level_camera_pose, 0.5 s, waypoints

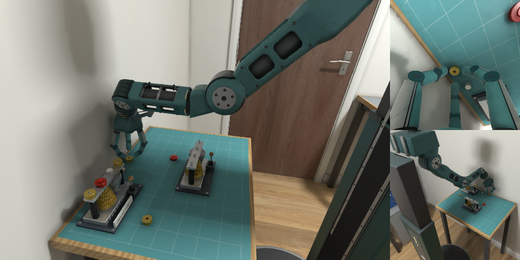R -216 419 630, -7 100 2, 32 4 -95, 35, tips 0 -26 153, 22 13 153, -22 13 152. Base. Camera 461, 1 47 88, 100 -3 0
R446605407493600502532504405035t500500500i500500500m500500500 B500500500

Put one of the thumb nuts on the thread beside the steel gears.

R445611407492600502532504405035m499500500
